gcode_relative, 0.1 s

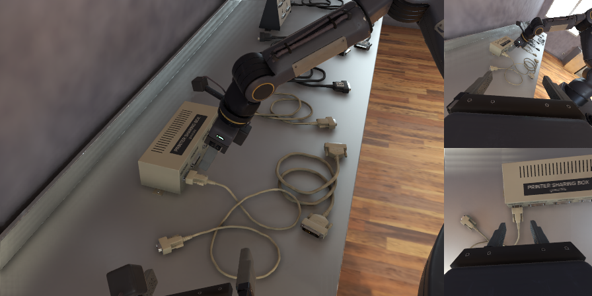R 619 -210 108, 40 0 -92, 0 -100 1, 52. L 485 194 274, 20 -92 -34, -89 -31 33, 110. Camera 353 499 711, 25 -75 -61, -95 -33 1

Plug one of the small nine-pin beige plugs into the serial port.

T1 G91 G1 X-8.0 Y-0.1 Z6.7 A-0.1 B-3.8 C0.0 S52.3
